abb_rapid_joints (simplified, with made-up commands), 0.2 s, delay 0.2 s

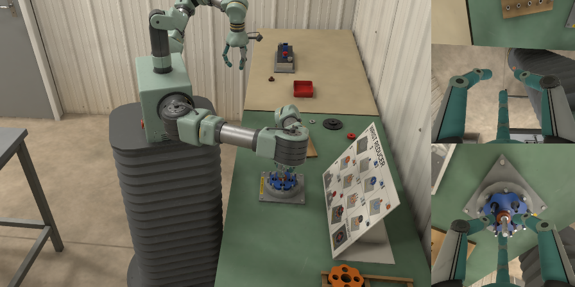R joints 94 43 -107 120 -122 90 58, 421 -190 951, 0 0 -100, -99 13 0, 35, tips 0 -25 147, 23 14 147, -21 11 146. L joints 142 52 -118 125 -90 104 -46, 355 252 1195, 0 0 -100, 23 -97 0, 45, tips 0 31 147, 27 -15 147, -27 -15 147. Torso joints 425. Base. Camera -44 -1333 1965, 15 80 -59, 98 -20 -4
T_ROB_R: MoveAbsJ [93.6,43.3,-107.1,120.1,-122.4,90.3,58.1], v10, fine, tool0;
T_ROB_R: g_MoveTo 34.7;
T_ROB_R: Set_thumb [0.0,-24.9,146.5];
T_ROB_R: Set_index [23.3,13.9,146.6];
T_ROB_R: Set_middle [-21.3,11.4,145.9];
T_ROB_L: MoveAbsJ [142.0,52.2,-118.2,124.5,-89.9,104.3,-46.3], v10, fine, tool0;
T_ROB_L: g_MoveTo 45.5;
T_ROB_L: Set_thumb [0.0,30.7,146.9];
T_ROB_L: Set_index [26.6,-15.4,147.1];
T_ROB_L: Set_middle [-26.7,-15.2,146.9];
Set_torso [425.1];
Set_base [0.0,0.0,0.0];

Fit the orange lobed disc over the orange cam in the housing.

T_ROB_R: MoveAbsJ [102.2,46.9,-106.6,122.0,-115.7,94.3,52.9], v200, fine, tool0;
T_ROB_R: g_MoveTo 62.8;
T_ROB_R: Set_thumb [0.0,-42.1,146.6];
T_ROB_R: Set_index [36.2,21.7,146.6];
T_ROB_R: Set_middle [-36.2,21.5,146.9];
T_ROB_L: MoveAbsJ [142.1,52.2,-118.1,124.4,-89.9,104.4,-46.4], v10, fine, tool0;
T_ROB_L: g_MoveTo 45.3;
T_ROB_L: Set_thumb [0.0,30.8,146.9];
T_ROB_L: Set_index [26.7,-15.6,147.1];
T_ROB_L: Set_middle [-26.8,-14.6,146.8];
Set_torso [424.2];
Set_base [-0.1,0.1,0.0];
